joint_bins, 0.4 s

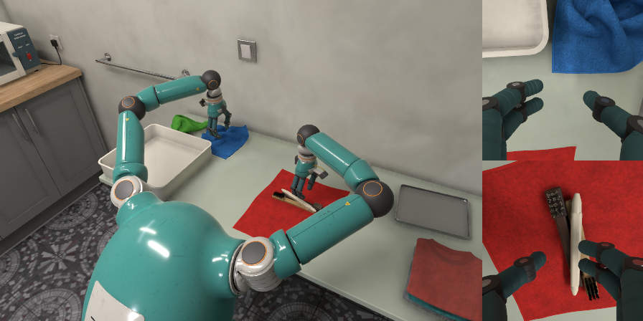R joints 136 69 -85 103 108 -90 -105, 519 -156 61, 1 0 -100, -98 20 -1, 35, tips 0 -27 145, 12 25 146, -12 25 146. L joints 151 75 -100 85 -69 91 36, 589 259 142, 11 0 -99, 99 -5 11, 45, tips 0 32 146, 12 -30 147, -12 -30 147. Torso joints 277. Base. Camera -307 -515 899, 63 48 -61, 57 -82 -6

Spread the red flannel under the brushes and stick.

123 130 126 62 123 114 30 76 128 128 128 128 129 128 128 129 128 119 77 135 112 135 120 164 48 128 121 126 128 132 127 128 132 127 128 128 128 128
